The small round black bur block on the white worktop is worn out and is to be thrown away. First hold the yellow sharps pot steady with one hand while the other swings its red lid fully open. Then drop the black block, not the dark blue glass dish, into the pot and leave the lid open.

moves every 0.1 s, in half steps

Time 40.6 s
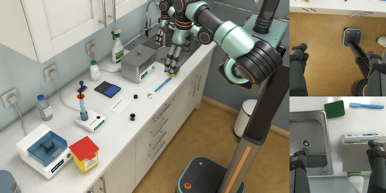C542 R540722645500600500445500416126t500425646i512574647m488574647e603690604 L539645466500600500555500584126t500575645i512426647m488426647e586603403

R503498500 L503498500
hold
L500500503501500501500
L495502506504500501500
L489502509507498501500
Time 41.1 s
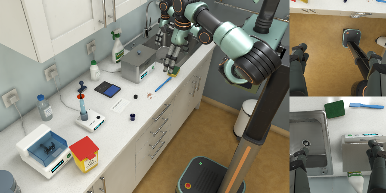C542 R540722645500600500445500416126t500425646i512574647m488574647e603690604 L538646467500600502554499584126t500575645i512426647m488426647e585603403

L481504512509498503500
L472506515511498502500
L468508519514496502500
L462510522516494504500
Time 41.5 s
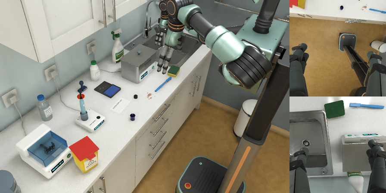C542 R540722645500600500445500416126t500425646i512574647m488574647e603690604 L531647471498599511552492585126t500575645i512426647m488426647e580606402

L456514527519494504500
L451516531521494504500
L447518533524492503500
L443520534526490502500
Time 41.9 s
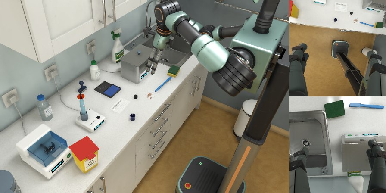C542 R540722645500600500445500416126t500425646i512574647m488574647e603690604 L520651478496596527548479585126t500575645i512426647m488426647e571613401

L437522534527488501500
L432526537530484500500
L429532538533482500500
L425538536534480499500
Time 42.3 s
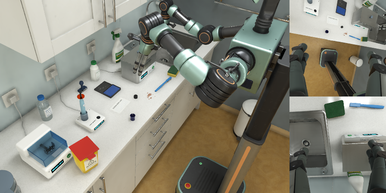C542 R540722645500600500445500416126t500425646i512574647m488574647e603690604 L504658487492588547538459583126t500575645i512426647m488426647e560624400

L420544535532478498500
L419550531534474496500
L423556526532472495500
L421566522534470493500
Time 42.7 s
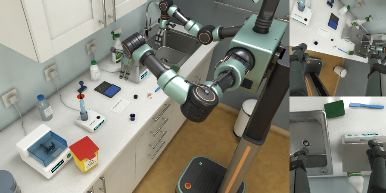C542 R539722645500600500445500416126t500425646i512574647m488574647e603690604 L486669494486575565520438576126t500575645i512426647m488426647e551641401

L423574515532468492500
L425588512534466490500
L431598504531464488500
L438606496529462486500
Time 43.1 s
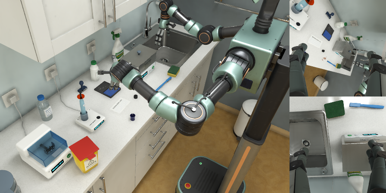C542 R539722645500600500445500416126t500425646i512574647m488574647e603690604 L468689496474559576496420560126t500575645i512426647m488426647e547661403

L446614493529460486500
L456614494532458486500
L468600502539458487500
L475572509548458490500
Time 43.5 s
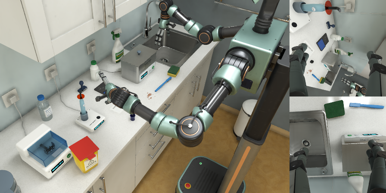C542 R539722645500600500445500416126t500425646i512574647m488574647e603690604 L458712497455541579472409531126t500575645i512426647m488426647e551683407

L478548509552456491500
L479530502554454493500
L480522492552454491500
L482518481552452488500
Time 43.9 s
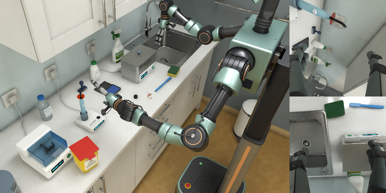C542 R540722645500600500445500416126t500425646i512574647m488574647e603690604 L452718496432515571462409483126t500575645i512426647m488426647e559699412

L483520468555450483500
L485518458557450480500
L489520451560450477500
L493526446563450474500
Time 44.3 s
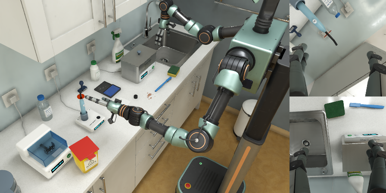C542 R539722645500600500445500416126t500425646i512574647m488574647e603690604 L448723487411503545464434434126t500575645i512426647m488426647e566709417

L497530445561452473500
L503532445560454474500
L510538446557456477500
L515544449554458477500
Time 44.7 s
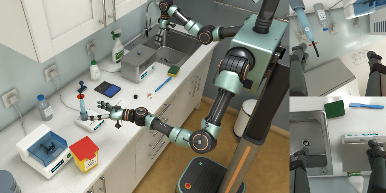C542 R539722645500600500445500416126t500425646i512574647m488574647e603690604 L448731474402508516483476405126t500575645i512426647m488426647e571715421

L520548453550460476500
L526550458546462477500
L530550462540462480500
L532546469535466483500
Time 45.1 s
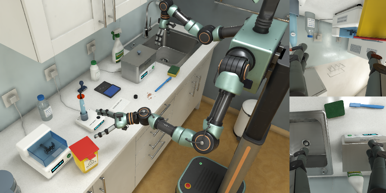C542 R540722645500600500445500416126t500425646i512574647m488574647e603690604 L453743465403522493509509401126t500575645i512426647m488426647e575718424

L533544474532470483500
L532542478528472485500
L531536482522476488500
L526530486518480490500
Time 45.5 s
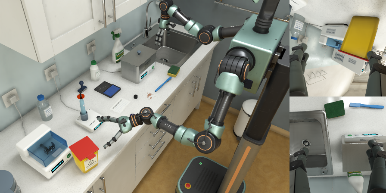C542 R540722645500600500445500416126t500425646i512574647m488574647e603690604 L459752460408535480530526408126t500575645i512426647m488426647e578721426

L524524489515482490500
L521520492513486493500
L515512495507492496500
L510506495506494497500
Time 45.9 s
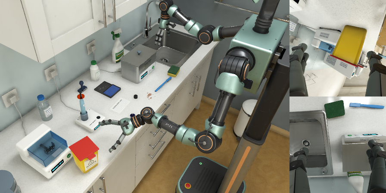C542 R540722645500600500445500416126t500425646i512574647m488574647e603690604 L463757458412541475539531413126t500575645i512426647m488426647e579722428

hold
hold
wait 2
L504496501
L506494500
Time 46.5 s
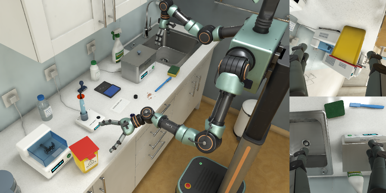C542 R540722645500600500445500416126t500425646i512574647m488574647e603690604 L463756458413542475540532414126t500575645i512426647m488426647e579722428

hold
hold
hold
L503498500493492496500t500495500i500505500m500505500
L501500499486484492500
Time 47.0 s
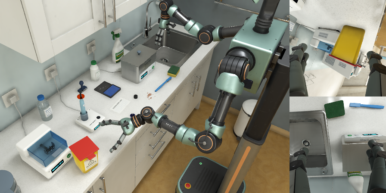C542 R540722645500600500445500416126t500425646i512574647m488574647e603690604 L463756458414542472542530414126t500574646i512427647m488427647e579722429

L497506500481478488500t500495500i500505500m500505500
L496514499480476484500t500496500i500504500m500504500
L496520496482478481500t500496500i500504500m500504500
L497524492485478481500t500499501i500502501m500502501
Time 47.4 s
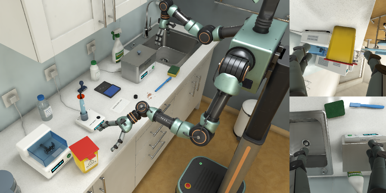C542 R539722645500600500445500416126t500425646i512574647m488574647e603690604 L462760457425546453558512420117t500568646i512434647m488434647e574727443

L498522493488482483500t500490503i500508502m500508502
L501516496491486486500t500498500i500502500m500502500
L503508497495492490500t500490501i500508501m500508501
Lt500504498i500497499m500497499
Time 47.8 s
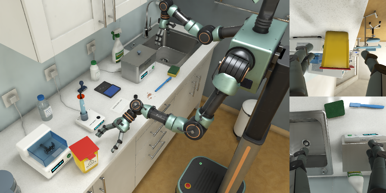C542 R539722645500600500445500416126t500425646i512574647m488574647e603690604 L462764456436550442567500426106t500562647i512439648m488439648e570727451

Li500496499m500496499
hold
L498498496
L478506479
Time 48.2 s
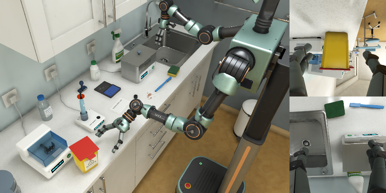C542 R540722645500600500445500416126t500425646i512574647m488574647e603690604 L462764455436550442567500426113t500566646i512435647m488435647e569727451

L458514463
L445520454
L445520454
L451514456
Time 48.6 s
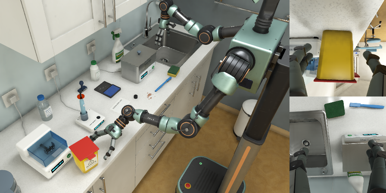C542 R539722645500600500445500416126t500425646i512574647m488574647e603690604 L451768447436550442567500426114t500566646i512435647m488435647e561723450

L458506460500498500500
R506498500 L468502467
L478500477
L490498485
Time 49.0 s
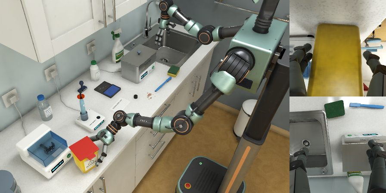C542 R540722645500600500445500416126t500425646i512574647m488574647e603690604 L443770439437550441568500427114t500566646i512435647m488435647e554719451

L498496496
hold
hold
hold
hold
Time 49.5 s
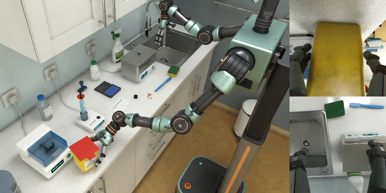C542 R540722645500600500445500416126t500425646i512574647m488574647e603690604 L442770439437550441568500427114t500566646i512435647m488435647e553719451

hold
hold
Lt500491500i500507500m500507500
Lt500487500i500511500m500511500
Li500511500m500511500
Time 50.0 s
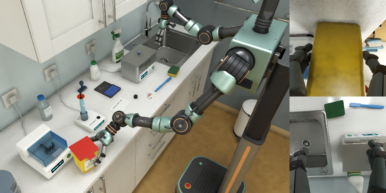C542 R540722645500600500445500416126t500425646i512574647m488574647e603690604 L442770439437550441568500427102t500560646i512440647m488440647e553719451

Lt500493500i500511500m500511500
Lt500496500i500511500m500511500
Lt500506500i500499500m500499500
Lt500496501i500504500m500505500
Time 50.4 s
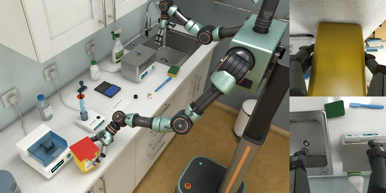C542 R540722645500600500445500416126t500425646i512574647m488574647e603690604 L442770439437550441568500426091t500557646i512449647m488448647e553719451

Lt500482501i500511500m500512500
Lt500473500i500521499m500521499
Lt500476500
Lt500473498i500526498m500526498
Lm500526498
hold
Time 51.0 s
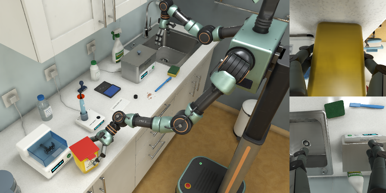C542 R540722645500600500445500416126t500425646i512574647m488574647e603690604 L442770439437550441568500427087t500554646i512450647m488449647e553719451

hold
L506482503500502500500
R503498497t500504500i500496500m500496500 L510468507
R498500487496496504500t500512500i500488500m500488500 L522462515499504501500
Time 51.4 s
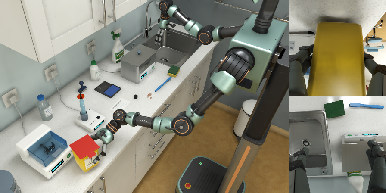C542 R539722644500600500446500416126t500427646i512571647m488571647e603690604 L443766440436550442567500426087t500554646i512450647m488449647e555719449

R492504473492492509500 L533464526500508500500
R489506465489488512500t500510499i500489499m500489499 L549466541500514500500
R490504461488486513500t500507499i500490499m500490499 L560466553500520500500
R490504458486486515500t500506500i500489500m500489500 L573468566500526500500
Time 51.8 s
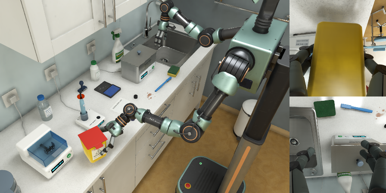C542 R536723636492599491454488412099t500440645i512556646m488556646e604694602 L454760450430551450557500418087t500554646i512450647m488449647e564723443

R489506456485484516500t500506500i500488500m500488500 L582468577499532501500
R490508455484480517500t500506500i500487500m500487500 L589470586499536501500
R493506458481480518500t500507500i500488500m500488500 L588472588500540500500
R494504456479478519500t500508500i500488500m500488500 L588472593500544500500
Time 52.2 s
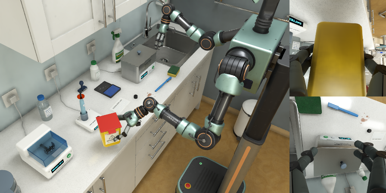C542 R533725626482596477469472409078t500447645i512542646m488542646e606698600 L472754468419551472533499405087t500554646i512450647m488449647e581726437

R497502459482480519500t500509500i500488500m500488500 L584472592501546501500
R500504462481480520500t500509500i500490500m500490500 L584472595501550501500
R502504463481478520500t500509500i500495500m500495500 L584472598500554500500
R503502467481478520500t500509500i500496500m500496500 L576474594500554500500
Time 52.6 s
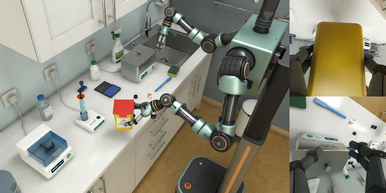C542 R532726618473588461489457410058t500458646i512532647m488532647e610702600 L489749489414551503497500400087t500554646i512450647m488449647e598728435

R505502469479478519500t500512500i500498500m500498500 L569476593501556501500
R506502470479480519500t500503500i500496500m500496500 L559476586501556501500
R508502471481482520500t500510498i500490498m500490498 L553478578501552501500
R506500473479482522500t500502500i500499500m500499500 L548480572500552500500
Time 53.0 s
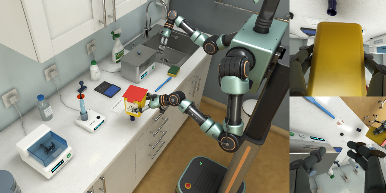C542 R533726611468577444509444418042t500467645i512526646m488526646e614706601 L502744507421550536459500409087t500554646i512450647m488449647e607727435

R508498474478482520500t500511498i500495499m500495499 L542482569500550500500
R506500476478484520500t500500501i500505501m500505501 L536484567501550501500
R506500476477484522500 L533484564503548500500
R505500477475486521500 L532484560501548499500
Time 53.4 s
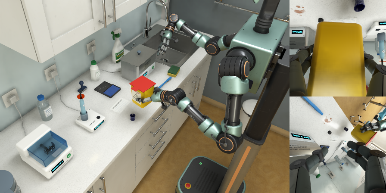C542 R533726606465561429528434430042t500470645i512529647m488529647e617708602 L510741522438550561430500429087t500554646i512450647m488449647e605726433

R503500476475488521500 L530486558500548500500
R502498474475490521500 L527490559500550500500
R499498475474492519500 L526490557501550499500
R496500475472492521500 L526490560501552499500
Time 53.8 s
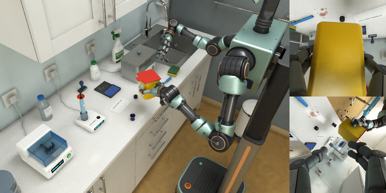C542 R533726600463540416543428446044t500469646i512530647m488530647e619709602 L517739535464551578409500458087t500554646i512450647m488449647e596728435

R495500473474494519500 L527492561500554500500
R492500473475496515500 L530496564500556500500
R492500473476498513500 L534498563500556500500
R492502473476500513500 L540502562501556499500
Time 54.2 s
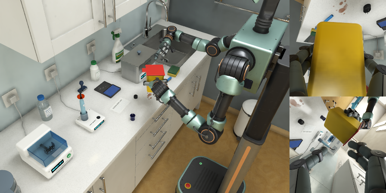C542 R530726595462520410553425461044t500469646i512530647m488530647e618709601 L525739548498551586400500497087t500554646i512450647m488449647e587731448

R492502473479500511500 L544506558501554499500
R493502472480500509500 L548510554501548501500
R492500473483500506500 L550512547500540500500
R495502476486500506500 L549514538500532500500
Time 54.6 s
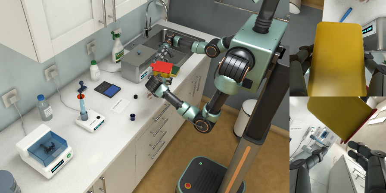C542 R528726589461505408557423471044t500469646i512530647m488530647e616710598 L535742559526550582405500530087t500554646i512450647m488449647e584732466

R495500479489500506500 L543514530500526500500
R498500484492500503500 L527508518500516500500
hold
hold
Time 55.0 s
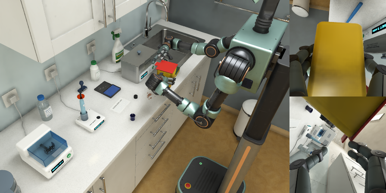C542 R527727587461500408559423475045t500469646i512531647m488530647e615709597 L540743563534550579408500539087t500554646i512450647m488449647e585732474

L501498496
hold
hold
R504496498 L501500499
R506494497 L500500497
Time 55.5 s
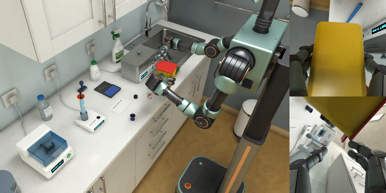C542 R527726587461500408559423475045t500469646i512531647m488530647e615709597 L540743562534550580408500539087t500554646i512450647m488449647e585732473

hold
L500498497
hold
hold
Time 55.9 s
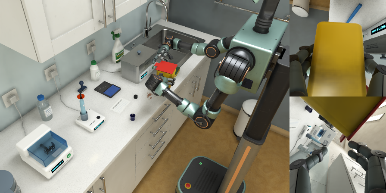C542 R528726587461500408559423475045t500469646i512531647m488530647e616710597 L540744562534550580408500539087t500554646i512450647m488449647e585732473

R509496473
R517496447
R521496437
R518496443
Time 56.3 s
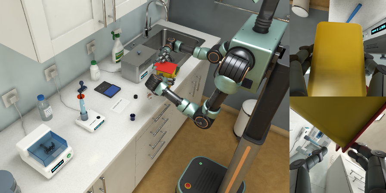C542 R530726579461500408559423475045t500469646i512531647m488530647e620717590 L540744562534550580408500539087t500554646i512450647m488449647e585732473

R514496453
R510492469
R505484483
R501476496
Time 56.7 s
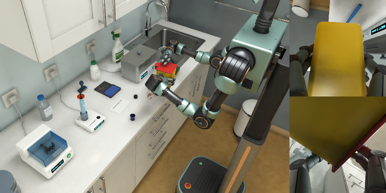C542 R532724571461500408559423475045t500469646i512531647m488530647e623721584 L540744562534550580408500539087t500554646i512450647m488449647e585732473

R500472500
R501468499
R506458497
R510446495
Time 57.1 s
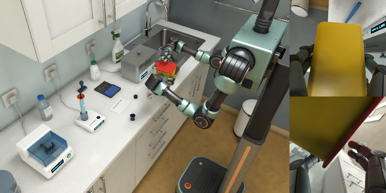C542 R532719571461500408558423475050t500463646i512531647m488530647e623721583 L539743562533550580408499539087t500554646i512450647m488449647e585732473

R521426492t500506499
R536418485
R552418480t500501500
R564426473
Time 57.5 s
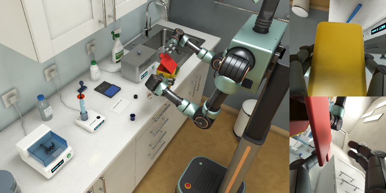C542 R538702568460500408559423474045t500468646i512531647m488530647e626723581 L540744562534550580408500539087t500554646i512450647m488449647e585732473

R575438469
R581450466
R573470469
R563486474
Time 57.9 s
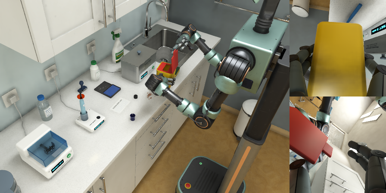C542 R554692562460500408559423474045t500468646i512531647m488530647e636728576 L540744562534550580408500539087t500554646i512450647m488449647e585732473

R549494480 L501498499
R536498485
R520500491
hold
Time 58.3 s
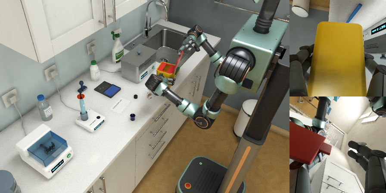C542 R561692559460500408559423475046t500468646i512531647m488530647e642730573 L540744562534550580408500539087t500554646i512450647m488449647e585732473

hold
hold
hold
R499498527t500501499
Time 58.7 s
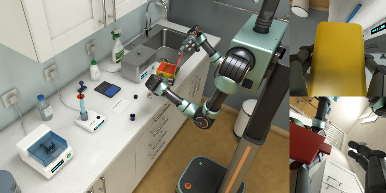C542 R561692559461500408559423475046t500468646i512531647m488530647e642730573 L540744562534550580408499539087t500554646i512450647m488449647e585732473

R496498557
R498498581
R503498593 L500496500499498499500
R509498593 L485490486500488500500
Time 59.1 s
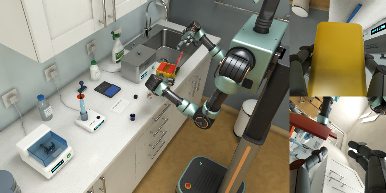C542 R561692574461500408559423475045t500469645i512531647m488530647e645727591 L539744562533550580408500539087t500554646i512450647m488449647e585732473

R510496583 L465482470500478500500
R506496566 L453478453500466500500
R504498551 L450478445500458500500
R504498525 L453484439500450500500
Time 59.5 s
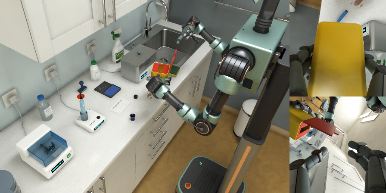C542 R562692590461500408559423475045t500469645i512531647m488530647e647722604 L530740554514551585401500516087t500554646i512450647m488449647e584732460

R504498507 L456488436501446501500
L463492435501444501500
L468496434500442500500
R501498499 L471500437500444500500
